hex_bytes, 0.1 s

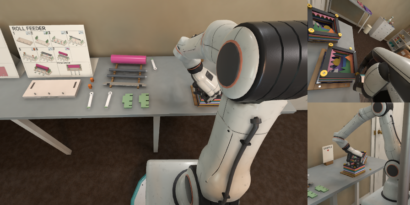R 259 611 474, 1 100 2, 90 0 -44, 0, tips 24 52 155, 26 82 157, 9 62 97, -14 59 86, -31 57 78. Base. Head 0 54. Camera 1473, 0 81 58, 100 0 0

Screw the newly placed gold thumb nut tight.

8057F68008057FBACBFFF80080080080080080080080D7E98018087E98097FE7E8800800800800800
